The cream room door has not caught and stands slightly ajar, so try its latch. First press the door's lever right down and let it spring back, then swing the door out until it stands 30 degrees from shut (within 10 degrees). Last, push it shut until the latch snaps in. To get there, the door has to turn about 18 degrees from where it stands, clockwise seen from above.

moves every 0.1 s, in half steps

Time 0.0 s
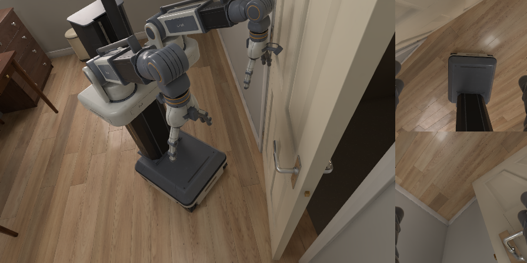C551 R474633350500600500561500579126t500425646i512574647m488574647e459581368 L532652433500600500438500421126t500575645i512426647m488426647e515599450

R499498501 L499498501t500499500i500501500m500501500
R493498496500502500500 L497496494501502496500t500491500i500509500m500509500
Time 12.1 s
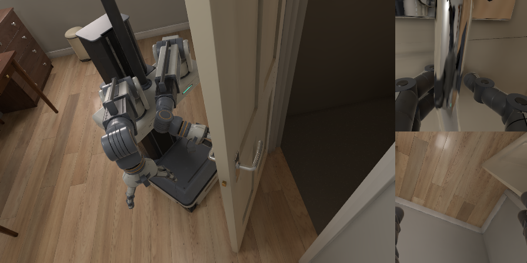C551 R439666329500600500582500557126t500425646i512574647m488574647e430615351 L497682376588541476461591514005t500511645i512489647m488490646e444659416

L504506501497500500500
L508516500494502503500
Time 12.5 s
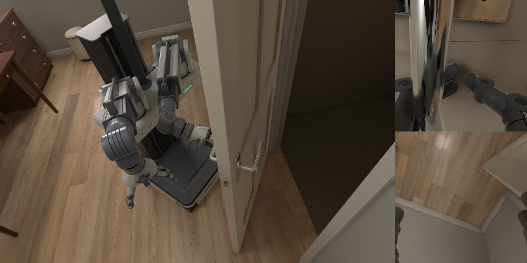C551 R439666329500600500582500557126t500425646i512574647m488574647e430615351 L500686375587542473459591509003t500511645i512492645m488490646e446662417

L559538469475496509500i500497501
L578538459470492510500i500497502
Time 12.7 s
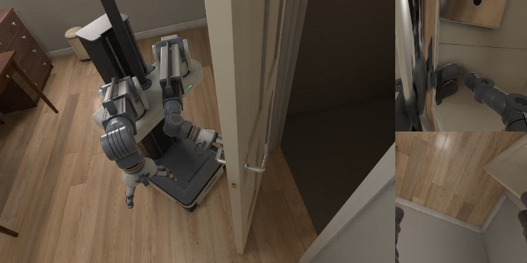C551 R438666329500600500582500557126t500425646i512574647m488574647e430615351 L506689372586542470456590500004t500511645i512491645m488490646e450664415

L590536452465488510500i500497502
L596534449463488509500i500497502
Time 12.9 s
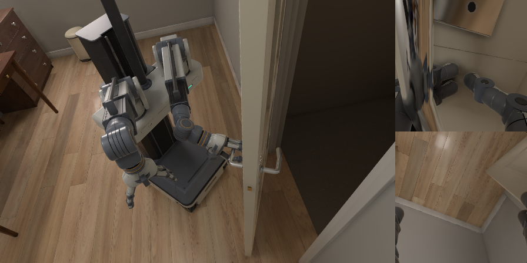C551 R439666329500600500582500557126t500425646i512574647m488574647e430615351 L515692367586542469453587487005t500511645i512489646m488490646e457666411

L597530450462488504500i500498502
L599528452463488503500i500499502
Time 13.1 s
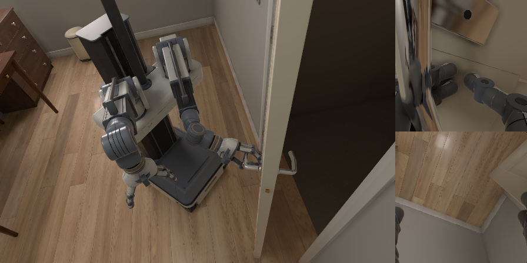C551 R439666329500600500582500557126t500425646i512574647m488574647e430615351 L525694362586539468452583473006t500511645i512488646m488489646e466669407

L602524457469488500500i500500502
L605520463475488497500i500501502
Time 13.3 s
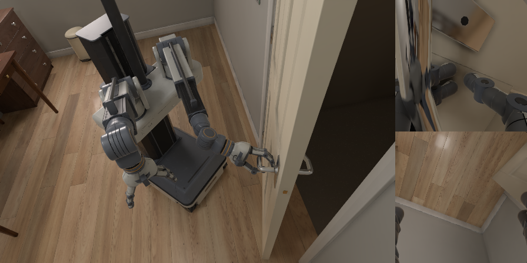C551 R439666329500600500582500557126t500425646i512574647m488574647e430615351 L535696358587537467452580463006t500511645i512487646m488489646e474672402

L609514470480488494500
L612510473484490493500
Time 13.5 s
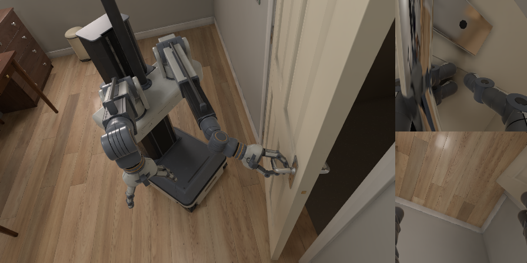C551 R439666329500600500582500557126t500425646i512574647m488574647e430615351 L547696355589534469455578456006t500511645i512487647m488489646e483674398

L612508478486494489500i500503501
L610508483486498486500
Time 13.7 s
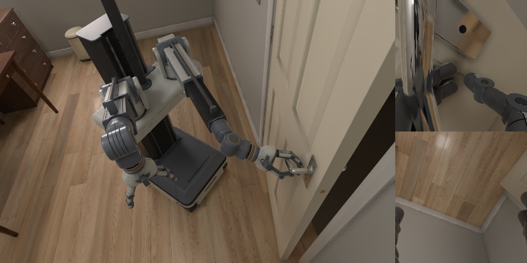C551 R439666329500600500582500557126t500425646i512574647m488574647e430615351 L558696353590530469458577452006t500511645i512487647m488489646e492676396

L603506487487500487500
L593506491490498487500i500503501m500500501
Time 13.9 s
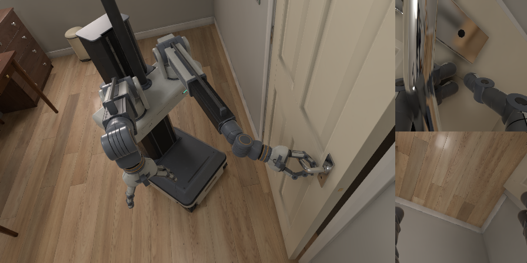C551 R439666329500600500582500557126t500425646i512574647m488574647e430615351 L568696352591526467460576449006t500511645i512487648m488490646e501678395

L579504494493498487500i500504500
L566504495494498489500m500499501
